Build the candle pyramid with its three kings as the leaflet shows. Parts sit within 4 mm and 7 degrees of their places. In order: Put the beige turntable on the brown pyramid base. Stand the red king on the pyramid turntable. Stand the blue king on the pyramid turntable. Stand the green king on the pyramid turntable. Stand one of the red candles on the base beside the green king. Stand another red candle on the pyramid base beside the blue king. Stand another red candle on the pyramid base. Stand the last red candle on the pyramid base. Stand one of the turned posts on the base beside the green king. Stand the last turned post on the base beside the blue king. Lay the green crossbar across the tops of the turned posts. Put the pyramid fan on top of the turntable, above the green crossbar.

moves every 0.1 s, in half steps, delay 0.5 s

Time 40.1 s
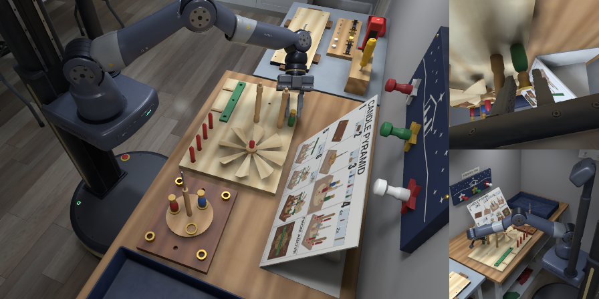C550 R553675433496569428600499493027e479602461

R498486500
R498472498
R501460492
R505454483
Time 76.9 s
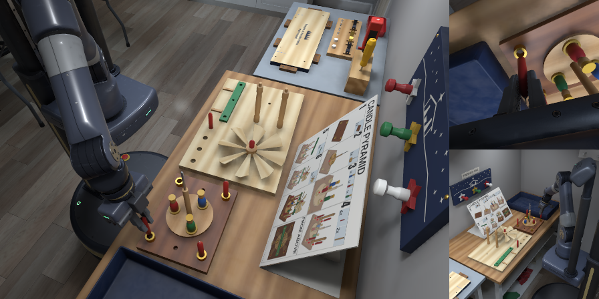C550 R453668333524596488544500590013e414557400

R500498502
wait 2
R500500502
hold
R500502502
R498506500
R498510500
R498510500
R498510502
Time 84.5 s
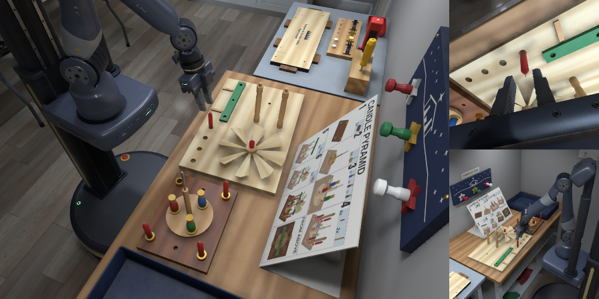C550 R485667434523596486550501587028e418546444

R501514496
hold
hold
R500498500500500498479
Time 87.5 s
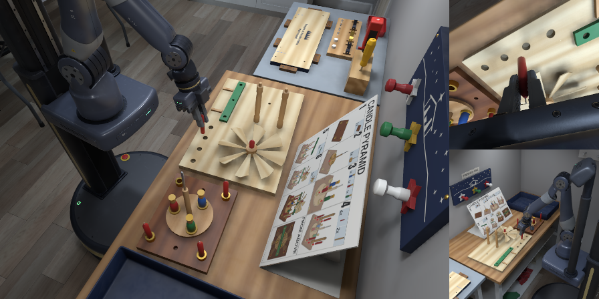C550 R480666410523596487550500587013e415545438

R472514421
R479516442
R486518461
R493512481
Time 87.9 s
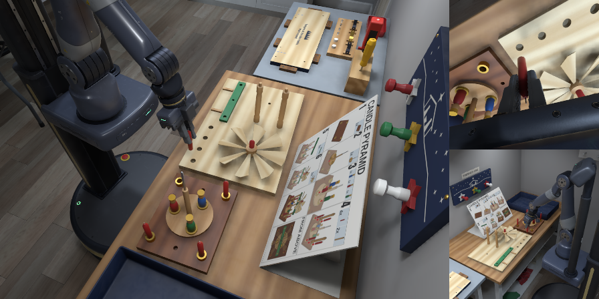C550 R473664392523596487550500587013e414546431

hold
hold
R500498500500498500500
hold
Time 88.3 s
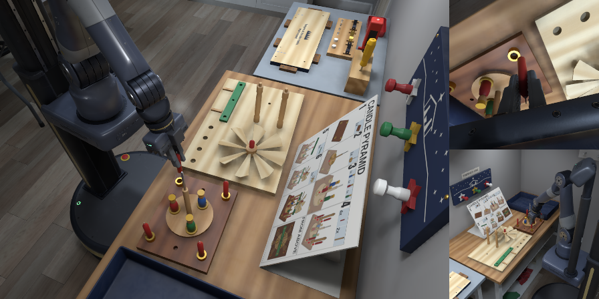C550 R468668376523597487550500587013e416548423

hold
hold
hold
R498500502
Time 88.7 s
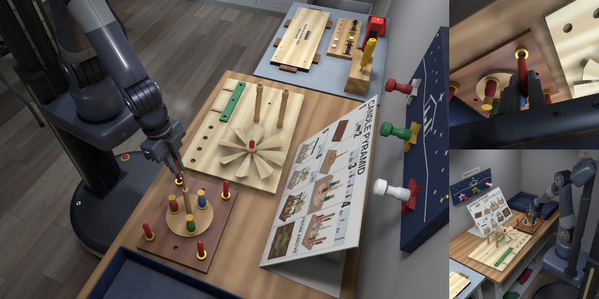C550 R467669375523596487549500587013e416548423

R499500504
R500500502
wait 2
R500502500
R500506500
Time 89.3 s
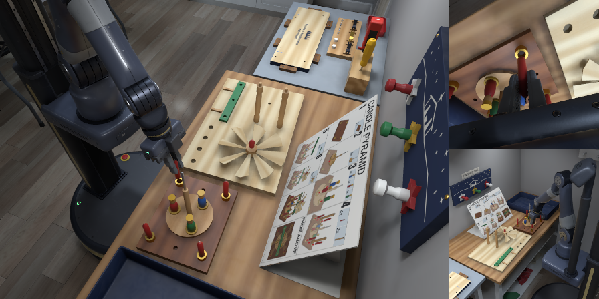C550 R467669375523597487549500587013e416548423

R500508500
R500510500
R500510500
R500510500
R498510500
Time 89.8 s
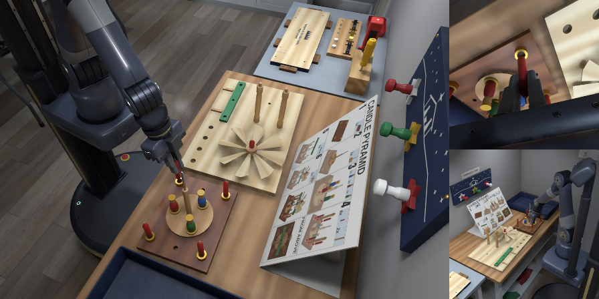C550 R467670375523597487549500587013e417549422

R498510500
R498510500
R500510500
R498510502
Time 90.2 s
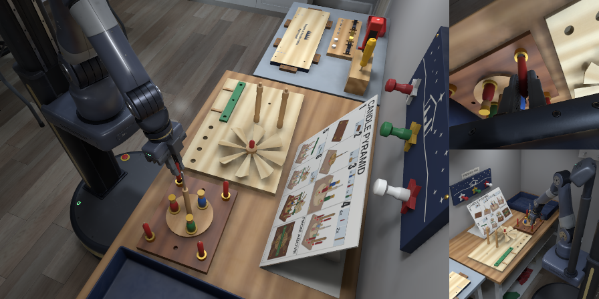C550 R467672375523597487549500587013e418549421

R498512502
R498514502500500500500
R498516502
R498514502
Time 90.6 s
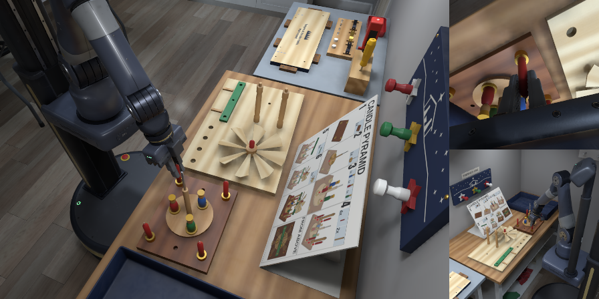C550 R467674375523596487549500587013e420550419

hold
hold
hold
R500500500500500500500
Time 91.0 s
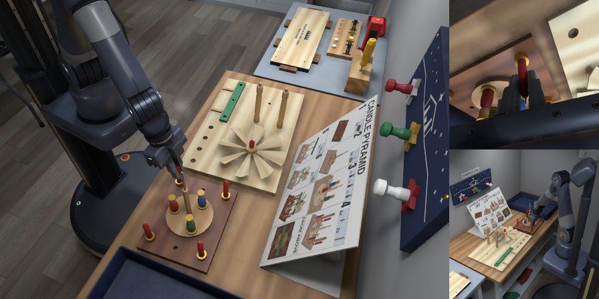C550 R468676375524596486549500587013e421551418

hold
hold
hold
R500500500500500500512
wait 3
R496492501
R491474505
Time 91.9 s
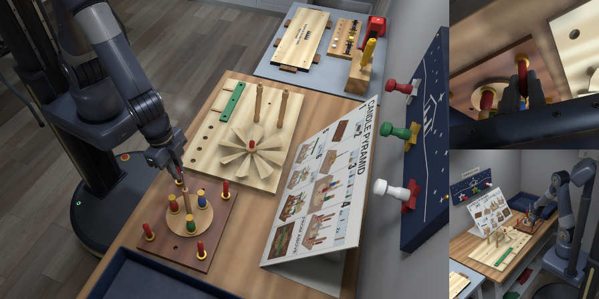C550 R468676375523596486549500587013e421551418

R490454513
R494432523502500502500
R508424540502500502509
R531436560502502502500
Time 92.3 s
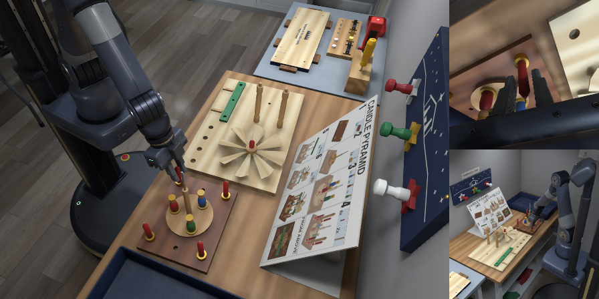C550 R468676375523596486549500587025e421551419

R551452575503502505500
R560462580503502505500
R564468579503502505500
R568472582505502505500
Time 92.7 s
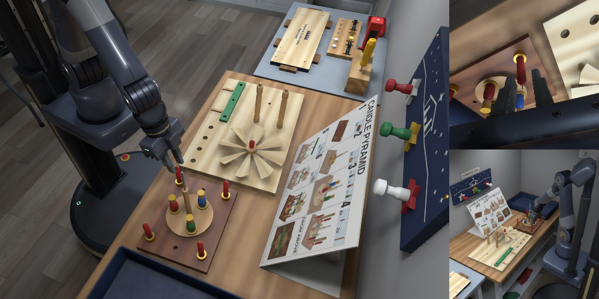C550 R466664379522597487549500587026e412546429

R568476580505502505500
R571478576503502505500
R575478575503502505500
R579480575
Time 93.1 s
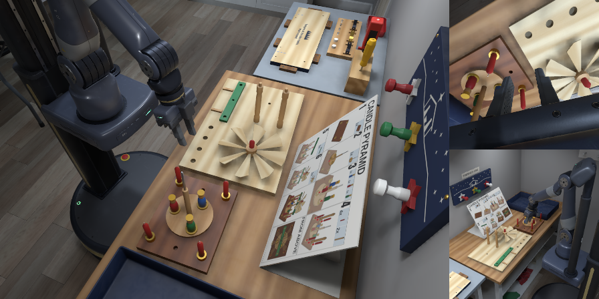C550 R479653398519597488551501586034e410545437

R579480573504500503500
R578482571
R576484569502500500500
R573486564502502500500
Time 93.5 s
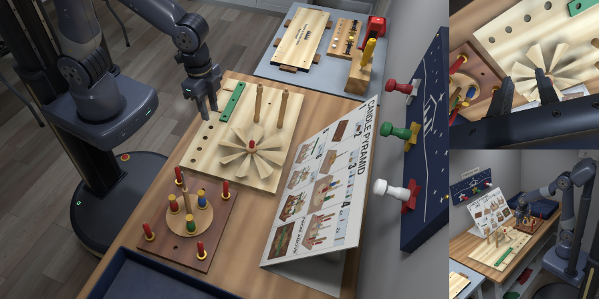C550 R493649412515598489552501585034e417546439

R566490557
R550496542502500500500
R534500530
R514500512
